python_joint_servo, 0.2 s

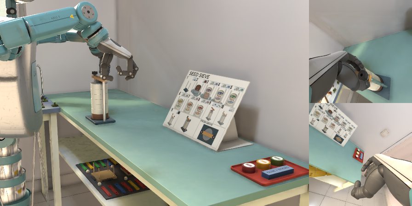R joints 77 95 -54 127 81 -71 35, 411 -401 1099, 0 0 -100, 100 1 0, 21, tips 16 21 106, 17 72 107, 6 44 74. L joints 101 64 -93 124 59 -109 118, 444 360 1024, 0 0 -100, -45 -89 0, 43, tips 15 -18 125, 24 -76 126, 6 -76 126. Torso joints 313. Base. Camera 251 -1492 1273, 24 95 -21, 97 -24 0
right.servo_j([1.348, 1.664, -0.936, 2.217, 1.422, -1.238, 0.603])
right.gripper.move(0.021)
right.move_thumb(0.016, 0.021, 0.106)
right.move_index(0.017, 0.072, 0.107)
right.move_middle(0.006, 0.044, 0.074)
left.servo_j([1.756, 1.123, -1.619, 2.173, 1.037, -1.903, 2.063])
left.gripper.move(0.043)
left.move_thumb(0.015, -0.018, 0.125)
left.move_index(0.024, -0.076, 0.126)
left.move_middle(0.006, -0.076, 0.126)
torso.move(0.313)
base.move(0.000, 0.000, 0.000)

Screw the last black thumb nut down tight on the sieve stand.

right.gripper.move(0.022)
right.move_thumb(0.016, 0.021, 0.107)
right.move_index(0.016, 0.072, 0.107)
left.servo_j([1.759, 1.132, -1.614, 2.175, 1.054, -1.909, 2.061])
left.gripper.move(0.033)
left.move_thumb(0.015, -0.023, 0.125)
left.move_index(0.024, -0.070, 0.126)
left.move_middle(0.006, -0.070, 0.126)
